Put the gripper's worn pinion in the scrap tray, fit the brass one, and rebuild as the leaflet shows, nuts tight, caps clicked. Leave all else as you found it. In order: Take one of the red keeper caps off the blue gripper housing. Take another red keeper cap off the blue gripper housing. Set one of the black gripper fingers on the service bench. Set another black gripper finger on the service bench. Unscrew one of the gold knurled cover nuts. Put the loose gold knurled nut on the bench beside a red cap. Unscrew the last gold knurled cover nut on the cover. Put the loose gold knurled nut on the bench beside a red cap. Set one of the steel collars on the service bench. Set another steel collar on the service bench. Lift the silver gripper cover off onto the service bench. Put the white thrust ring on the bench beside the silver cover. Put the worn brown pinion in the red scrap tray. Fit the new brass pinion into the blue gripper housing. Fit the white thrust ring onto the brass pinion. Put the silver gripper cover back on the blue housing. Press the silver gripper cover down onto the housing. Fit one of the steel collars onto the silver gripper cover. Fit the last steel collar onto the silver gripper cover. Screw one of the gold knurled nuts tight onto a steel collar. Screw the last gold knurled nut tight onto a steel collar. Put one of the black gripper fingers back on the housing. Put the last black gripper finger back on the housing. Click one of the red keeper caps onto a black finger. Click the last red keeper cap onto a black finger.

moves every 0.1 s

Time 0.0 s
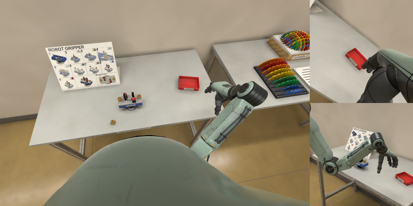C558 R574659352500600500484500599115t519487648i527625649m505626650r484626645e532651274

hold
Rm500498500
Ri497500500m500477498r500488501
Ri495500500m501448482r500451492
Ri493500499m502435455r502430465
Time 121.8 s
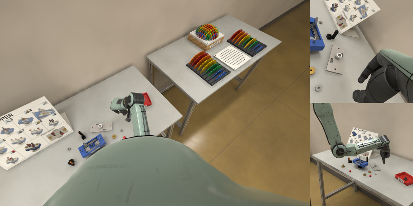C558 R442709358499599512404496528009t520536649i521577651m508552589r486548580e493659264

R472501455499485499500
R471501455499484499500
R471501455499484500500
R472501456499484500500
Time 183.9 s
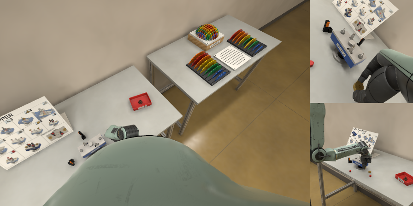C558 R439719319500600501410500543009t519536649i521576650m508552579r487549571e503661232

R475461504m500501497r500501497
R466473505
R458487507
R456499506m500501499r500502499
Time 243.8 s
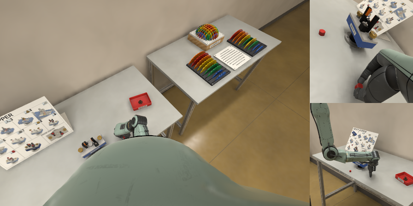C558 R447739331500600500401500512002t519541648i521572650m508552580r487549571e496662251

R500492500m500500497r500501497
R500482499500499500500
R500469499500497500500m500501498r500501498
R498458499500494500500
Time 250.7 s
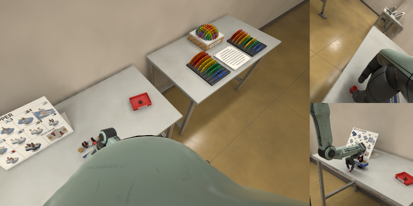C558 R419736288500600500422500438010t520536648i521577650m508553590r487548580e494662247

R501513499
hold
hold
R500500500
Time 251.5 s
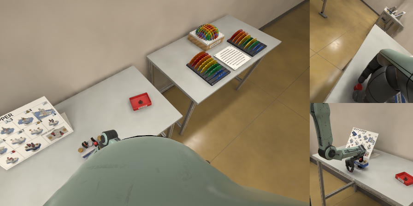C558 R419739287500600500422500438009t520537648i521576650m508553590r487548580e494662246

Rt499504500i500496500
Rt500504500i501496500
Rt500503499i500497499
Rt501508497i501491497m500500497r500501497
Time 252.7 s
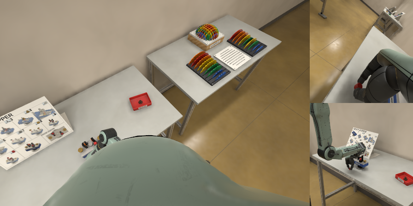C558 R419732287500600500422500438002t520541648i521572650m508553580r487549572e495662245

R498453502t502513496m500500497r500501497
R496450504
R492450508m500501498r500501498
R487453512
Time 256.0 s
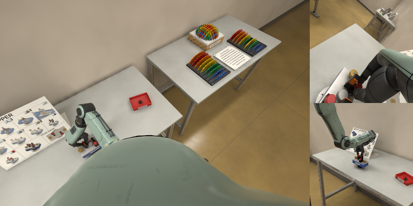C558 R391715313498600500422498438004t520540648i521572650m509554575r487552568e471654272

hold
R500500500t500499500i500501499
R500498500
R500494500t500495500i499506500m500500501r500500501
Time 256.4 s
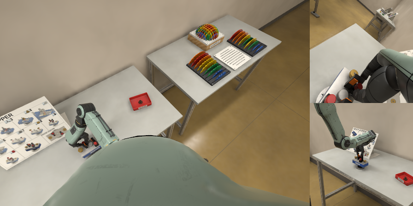C558 R392715313498600500422499438007t520538649i521574650m509554575r487552568e471654272

R500489500t500490500i499509500m500500502r500498505
R500481500t500488500i499511500m500499508r500497508
R500472500t500493500i499507500m500499506r500497508
R498464503t500497500m499498509r500499506
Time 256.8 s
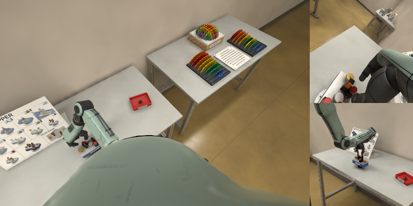C558 R391706313498600500422499438022t520527649i520584650m509553582r487549575e471654272

R495459506m499500507r500500504
R493464509r500500503
R492473510m500500503
R495486507m500500502
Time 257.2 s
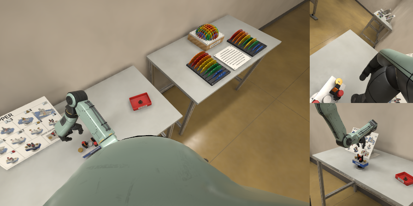C558 R389691316498600500422499438023t519526649i520586650m508552588r487548579e467651277

hold
Rm500501501
hold
hold
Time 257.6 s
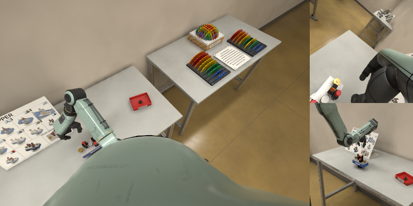C558 R388690317498600500422499438023t519526649i520586650m508552589r487548580e466650277

hold
hold
hold
hold
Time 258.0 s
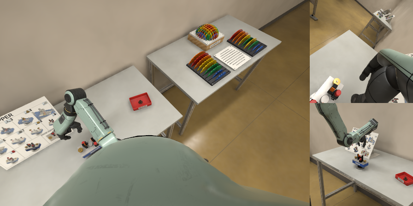C558 R388690317498600500422499438023t519526649i520586650m508552590r487548580e466650277

hold
hold
hold
hold
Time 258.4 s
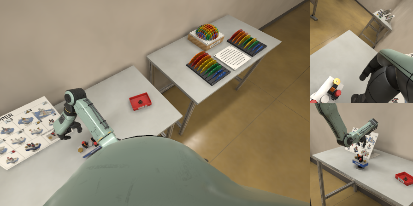C558 R388690317498600500422499438023t519526649i520586650m508552590r487548580e466650277

hold
hold
hold
hold
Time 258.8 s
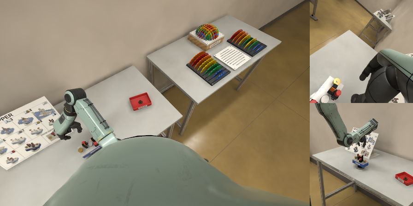C558 R388690317498600500422499438023t519526649i520586650m508552590r487548580e466650277

done
